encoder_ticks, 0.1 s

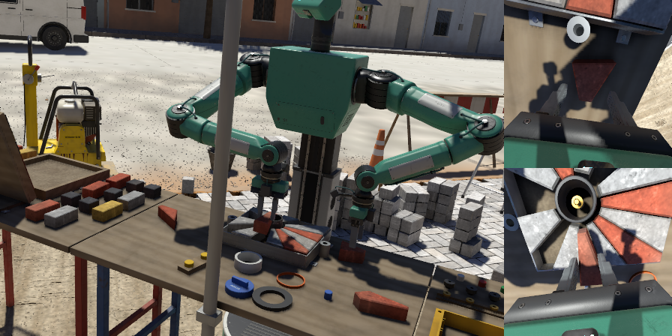R joints 65 15 -92 101 -115 87 82, 469 32 117, 0 -1 -100, -9 100 -1, 33. L joints 72 66 -115 127 -123 64 -19, 370 310 72, 0 0 -100, -100 0 0, 69. Torso joints 810. Base. Camera 1891 610 748, -87 -39 -30, -44 89 9
2793,2221,1004,3196,738,3037,2978,33,2872,2799,743,3488,643,2771,1827,69,810,0,0,2048

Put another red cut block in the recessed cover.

2783,2221,997,3187,726,3024,2974,23,2872,2798,743,3488,643,2770,1826,69,810,0,0,2048
